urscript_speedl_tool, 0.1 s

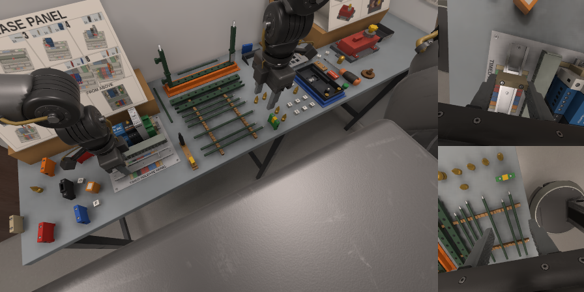R 133 414 390, 0 100 0, 44 0 -90, 57. L -294 542 234, 0 100 0, -48 0 87, 47. Base. Camera 1389, 0 88 48, 100 0 0

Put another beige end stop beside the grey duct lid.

speedl(in_tool([0.000, 0.000, 0.000, 0.00, 0.00, 0.00]), a=5) # right
rq_move(123) # right
speedl(in_tool([-0.004, 0.005, 0.017, 0.00, 0.00, 0.00]), a=5) # left
rq_move(175) # left
set_base([0.000, 0.000, 0.00])
